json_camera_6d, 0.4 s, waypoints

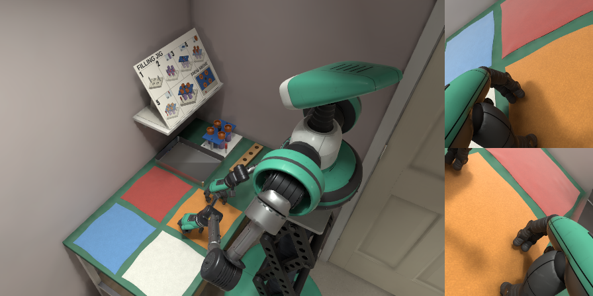R -28 248 1530, -2 76 65, -97 -17 16, 54, tips 15 12 124, 23 81 126, 7 81 125, -10 40 66, -21 39 60. L -129 351 1421, 1 68 74, 94 23 -23, 54, tips 15 -13 124, 24 -82 126, 6 -81 125, -10 -40 66, -21 -39 60. Base. Camera 1273, 1 -71 -70
{"right": {"position": [-0.028, 0.248, 1.530], "rotation": [-0.229, 0.633, -0.740, -0.973, -0.166, 0.159], "gripper": 0.054, "thumb": [0.015, 0.012, 0.124], "index": [0.023, 0.081, 0.126], "middle": [0.007, 0.081, 0.125], "ring": [-0.010, 0.040, 0.066], "little": [-0.021, 0.039, 0.060]}, "left": {"position": [-0.129, 0.351, 1.421], "rotation": [0.331, -0.697, 0.636, 0.944, 0.234, -0.234], "gripper": 0.054, "thumb": [0.015, -0.013, 0.124], "index": [0.024, -0.082, 0.126], "middle": [0.006, -0.081, 0.125], "ring": [-0.010, -0.040, 0.066], "little": [-0.021, -0.039, 0.060]}, "base": [0.000, 0.000, 0.000]}

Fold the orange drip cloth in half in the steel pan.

{"right": {"position": [-0.027, 0.254, 1.535], "rotation": [-0.229, 0.633, -0.740, -0.973, -0.167, 0.159], "gripper": 0.054, "thumb": [0.015, 0.013, 0.124], "index": [0.023, 0.081, 0.125], "middle": [0.007, 0.081, 0.125], "ring": [-0.010, 0.041, 0.065], "little": [-0.021, 0.039, 0.060]}, "left": {"position": [-0.129, 0.357, 1.426], "rotation": [0.330, -0.697, 0.637, 0.944, 0.235, -0.233], "gripper": 0.054, "thumb": [0.015, -0.012, 0.124], "index": [0.024, -0.082, 0.126], "middle": [0.007, -0.082, 0.125], "ring": [-0.010, -0.040, 0.066], "little": [-0.021, -0.040, 0.059]}, "base": [0.000, 0.000, 0.000]}
